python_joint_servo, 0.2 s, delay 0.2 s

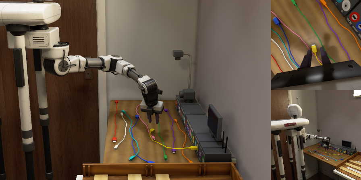R joints -46 84 100 109 -66 -97 -133, 730 -2 67, 14 33 -93, 93 -37 0, 29. Torso joints 667. Base. Camera 590 -1668 728, 2 96 -28, 100 -2 1
arm.servo_j([-0.798, 1.469, 1.737, 1.907, -1.147, -1.695, -2.316])
arm.gripper.move(0.029)
torso.move(0.667)
base.move(0.000, 0.000, 0.000)

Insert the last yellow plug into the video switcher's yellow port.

arm.servo_j([-0.820, 1.464, 1.743, 1.917, -1.149, -1.702, -2.344])
